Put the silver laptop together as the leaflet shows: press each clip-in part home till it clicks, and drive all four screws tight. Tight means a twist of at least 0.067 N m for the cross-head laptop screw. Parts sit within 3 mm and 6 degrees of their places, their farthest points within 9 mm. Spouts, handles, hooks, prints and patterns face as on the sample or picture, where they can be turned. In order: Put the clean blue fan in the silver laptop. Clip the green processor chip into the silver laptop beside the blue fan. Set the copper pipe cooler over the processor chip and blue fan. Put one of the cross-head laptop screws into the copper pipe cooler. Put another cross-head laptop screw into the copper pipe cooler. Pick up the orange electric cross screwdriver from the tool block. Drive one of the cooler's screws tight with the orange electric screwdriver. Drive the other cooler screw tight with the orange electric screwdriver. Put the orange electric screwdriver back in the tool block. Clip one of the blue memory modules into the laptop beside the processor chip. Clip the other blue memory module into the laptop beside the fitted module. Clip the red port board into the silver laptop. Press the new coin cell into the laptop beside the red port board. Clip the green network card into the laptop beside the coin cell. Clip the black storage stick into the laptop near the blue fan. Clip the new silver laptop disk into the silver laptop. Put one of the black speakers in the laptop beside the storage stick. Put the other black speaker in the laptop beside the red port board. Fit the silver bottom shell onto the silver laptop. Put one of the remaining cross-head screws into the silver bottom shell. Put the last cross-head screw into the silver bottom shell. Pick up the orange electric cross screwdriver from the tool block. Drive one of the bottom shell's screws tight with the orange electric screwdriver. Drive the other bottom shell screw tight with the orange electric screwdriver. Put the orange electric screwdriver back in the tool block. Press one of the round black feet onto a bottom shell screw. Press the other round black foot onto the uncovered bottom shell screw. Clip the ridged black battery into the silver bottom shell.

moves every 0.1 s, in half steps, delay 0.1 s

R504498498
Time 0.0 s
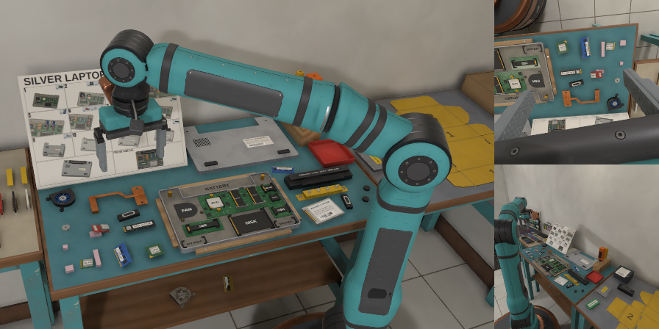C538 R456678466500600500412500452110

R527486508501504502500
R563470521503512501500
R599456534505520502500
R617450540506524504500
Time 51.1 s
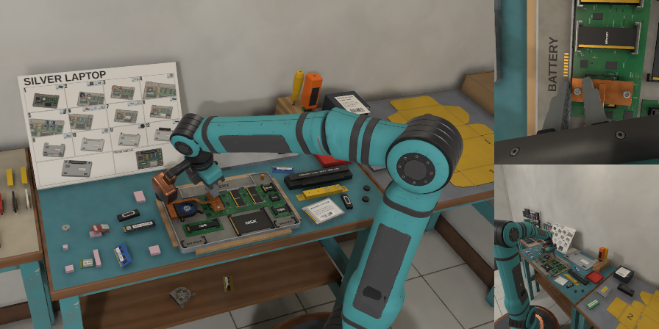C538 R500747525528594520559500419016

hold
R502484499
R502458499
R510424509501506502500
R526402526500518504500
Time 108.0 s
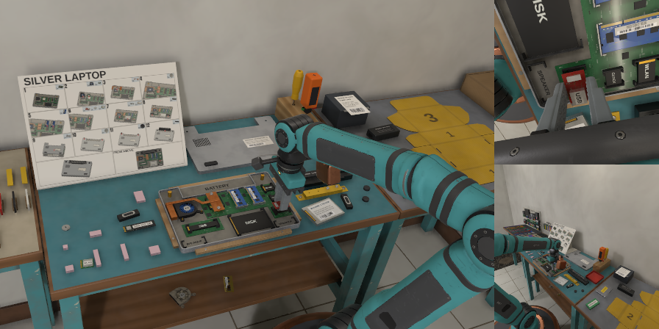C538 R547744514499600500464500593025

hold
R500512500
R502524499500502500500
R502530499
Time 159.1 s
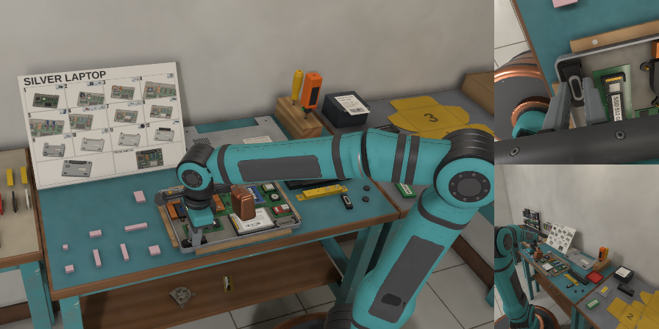C538 R490748480500600500464500593017

R502500499500500500507
hold
hold
R504478498
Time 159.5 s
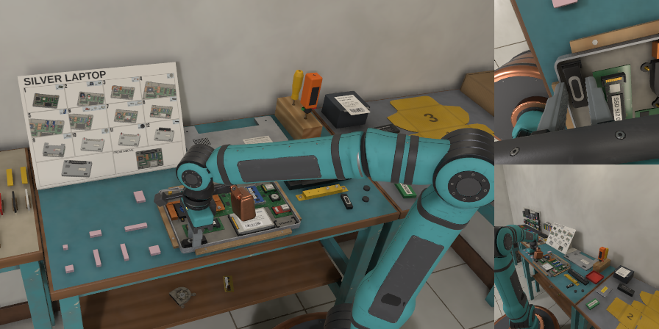C538 R490748480500600500464500593024

R502442499
R524426510500492500500
R562440528500478500500
R602468546500464500506
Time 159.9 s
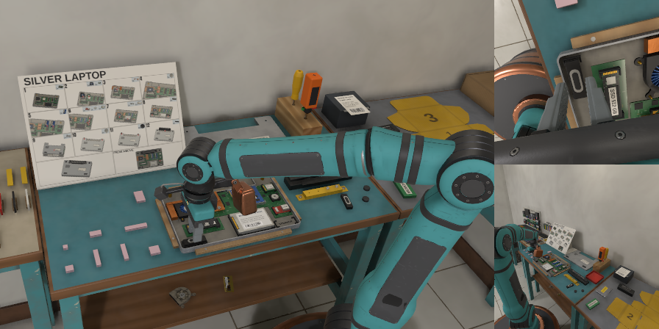C538 R490742481500600500463500593024

R624484556500456500500
R629490558502454499500
R630492560502452499500
R630494560502452499500
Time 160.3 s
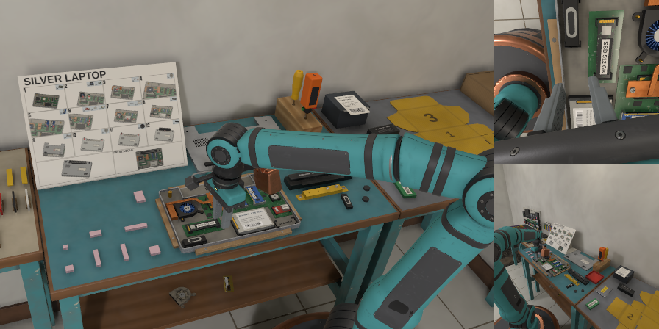C538 R508737489500600499443500582030

R630496560502452499500
R630496560502452499500
R628496561502452499500
R627496559502454499500
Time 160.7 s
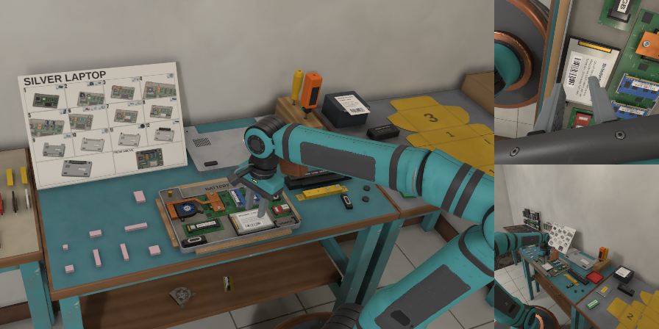C538 R532737500499600499421500561030

R624498556502456499500
R619500556504456498500
R618502554503456497500
R617502557503456497500
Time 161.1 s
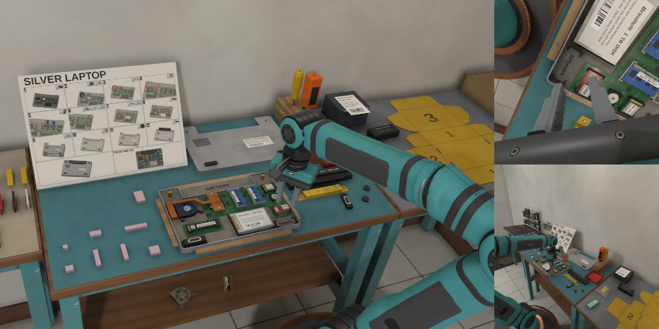C538 R552736510499600499408499538030

R617504557501456497500
R617506557502458499500
R619512556502456499500
R622514557501456497500
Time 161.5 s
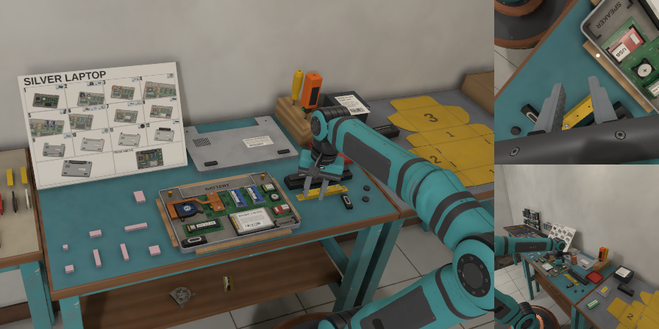C538 R571737519499600499401499514030

R624520558501454497500
R622526557501456497500
R594522543501466497500
R556514524
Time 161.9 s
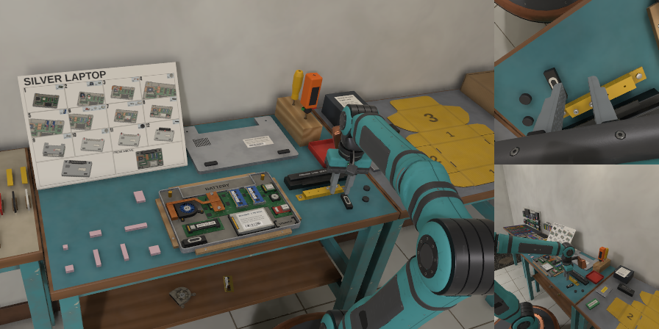C538 R589740527499600499400499491030

hold
hold
hold
hold
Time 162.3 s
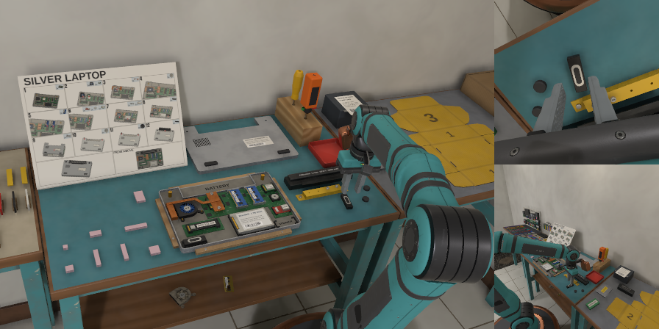C538 R596742530500600500401500483030

hold
R500500500
hold
R499500498
hold
R499498498
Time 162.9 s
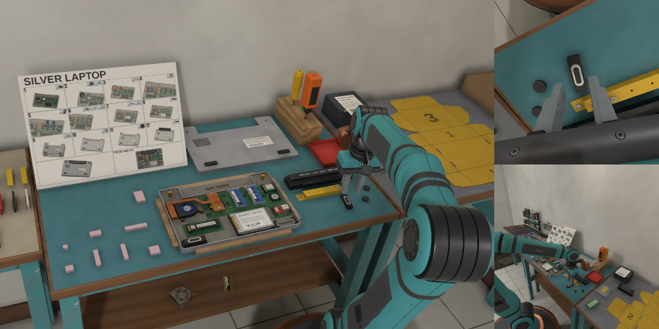C538 R596742530500600500401500483030

hold
hold
R499530498
R498556496
R498558496
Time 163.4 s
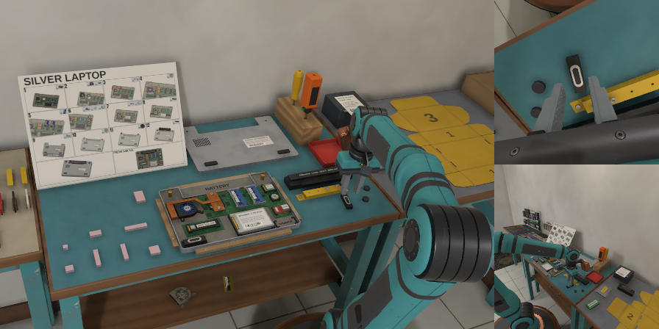C538 R596744530500600500401500483030

R499536498
hold
R502502499503498501470
hold
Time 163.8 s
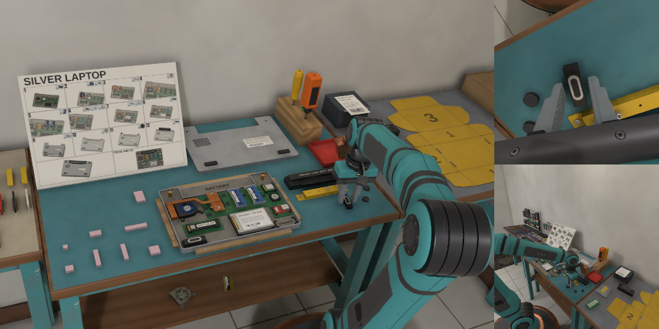C538 R595751530500600500401500483030

hold
R501498497500500500500
R499492498
R499462498
R496432495500504500500
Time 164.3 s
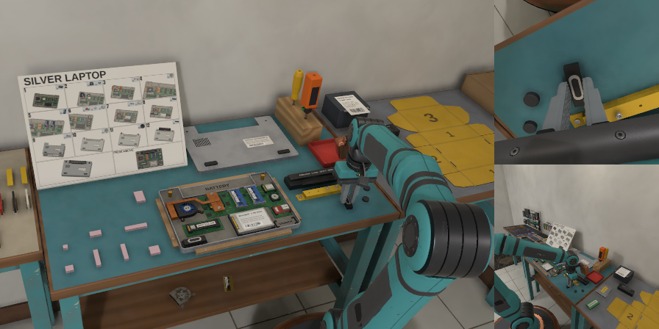C538 R595751530500600500402500482017

R473428481500526500500
R443450463500550500500
R418472450500570500500
R409484445500576500500
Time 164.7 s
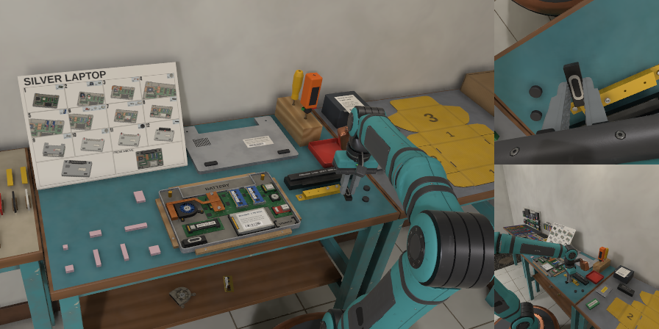C538 R592741528500600500400500494017

R409488443499578503500
R409492445499580503500
R409496443499580503500
R409498443499580503500
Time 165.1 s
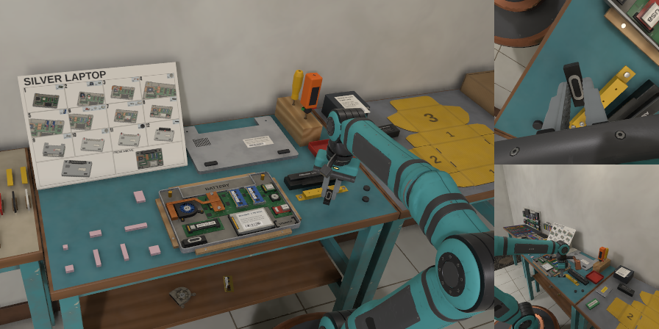C538 R574739518501600500410500544017

R409504443499578503500
R409510445499578503500
R408520446498578501500
R413526448498574501500
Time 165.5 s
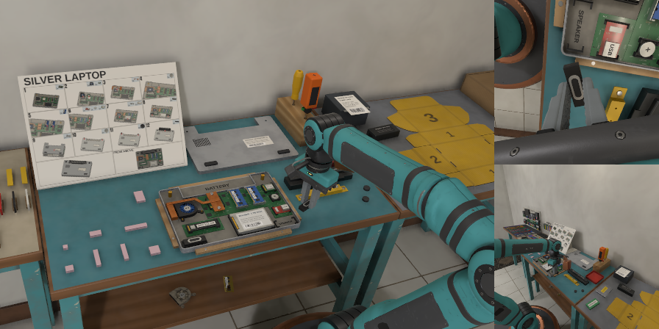C538 R561739510500600501434500575017

R436520462498554501500
R465512478
hold
hold
